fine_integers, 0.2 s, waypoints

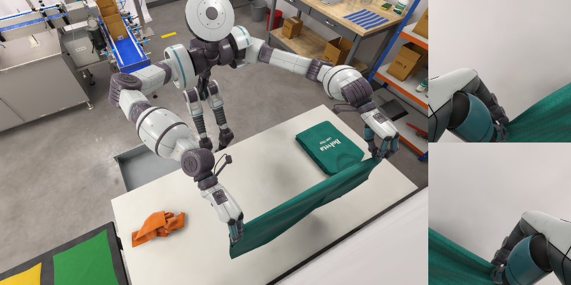R 1015 -358 1337, 49 1 -87, 87 0 49, 0, tips 21 45 153, 30 62 155, 5 61 154. L 1013 249 1336, 48 0 -88, -88 0 -48, 0, tips 21 -44 153, 30 -63 155, 6 -63 155. Base. Camera 1179 -477 2094, -54 23 -81, 44 89 -5
101463,-35810,133731,19346,19418,5134,0,2129,4505,15309,2953,6233,15482,545,6080,15383,101265,24886,133621,-19461,19349,-4929,0,2064,-4361,15341,3024,-6303,15498,618,-6341,15474,0,0,0

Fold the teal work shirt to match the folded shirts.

101989,-35814,134746,19230,19316,5261,0,2628,8177,13692,2810,3711,14259,677,5066,14824,101799,24791,134640,-19360,19186,-5091,17,2554,-8191,13648,2817,-3798,14287,691,-5116,14809,0,-4,1
